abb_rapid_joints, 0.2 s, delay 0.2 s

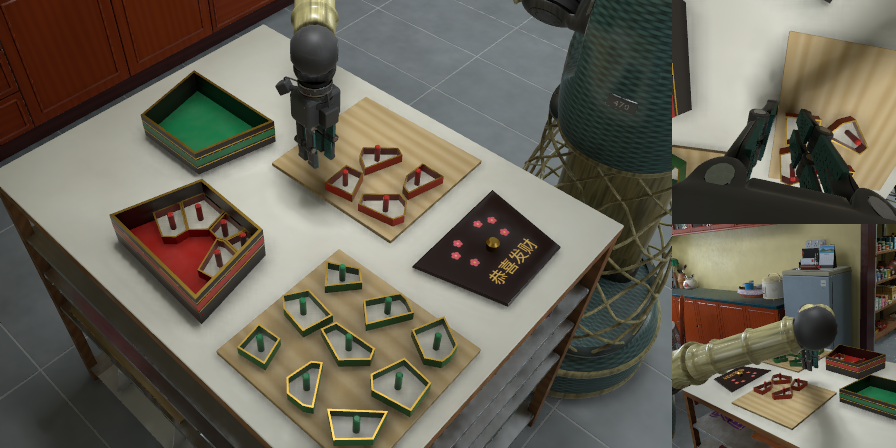R joints 140 67 38 114 -76 -79 141, 632 -439 114, 0 -1 -100, -97 24 0, 28. Torso joints 568. Base. Camera 1444 212 1049, -54 -40 -74, -60 80 0
MoveAbsJ [140.4,67.5,37.5,114.2,-76.2,-79.4,140.8], vmax, fine, tool0;
g_MoveTo 27.9;
Set_torso [567.6];
Set_base [0.0,0.0,0.0];

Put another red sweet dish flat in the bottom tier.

MoveAbsJ [141.1,70.0,36.1,121.2,-78.6,-78.7,153.3], vmax, fine, tool0;
Set_base [0.1,0.0,0.0];
